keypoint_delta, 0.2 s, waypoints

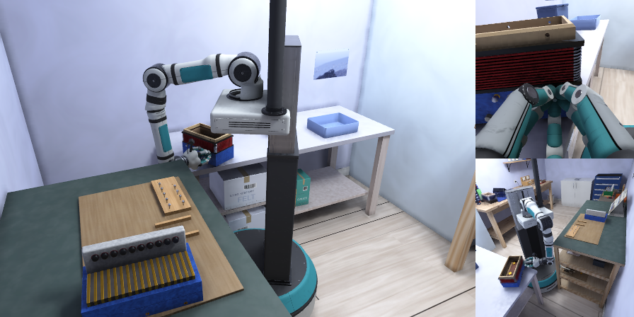R -161 779 1630, 64 12 76, 32 86 -41, 3, tips 0 -9 147, 10 -1 147, 6 8 148, -6 8 147, -9 -3 148. Base. Camera 1510, 0 44 90, 100 1 0

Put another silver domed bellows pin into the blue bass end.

R503500505501505498498497501t500507497i493503496m492489492r506490494l511505493 B500500500
